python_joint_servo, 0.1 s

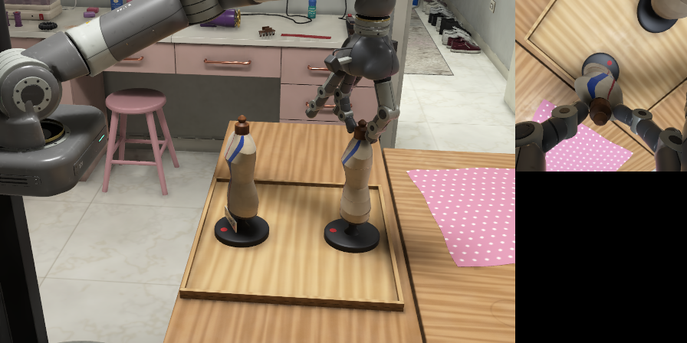R joints -38 69 -95 71 26 126 148, 700 1 253, -1 0 -100, -67 74 0, 30, tips 0 -28 176, 30 107 171, 0 25 178, -30 95 176. Torso joints 775. Camera 615 -1106 722, -9 88 -46, 99 10 1
arm.servo_j([-0.667, 1.203, -1.653, 1.235, 0.462, 2.207, 2.582])
arm.gripper.move(0.030)
arm.move_thumb(0.000, -0.028, 0.176)
arm.move_index(0.030, 0.107, 0.171)
arm.move_middle(0.000, 0.025, 0.178)
arm.move_ring(-0.030, 0.095, 0.176)
torso.move(0.775)

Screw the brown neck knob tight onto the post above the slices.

arm.servo_j([-0.670, 1.111, -1.528, 1.235, 0.414, 2.077, 2.233])
arm.gripper.move(0.033)
arm.move_thumb(0.000, -0.030, 0.176)
arm.move_index(0.030, 0.115, 0.165)
arm.move_middle(0.000, 0.027, 0.178)
arm.move_ring(-0.030, 0.112, 0.167)
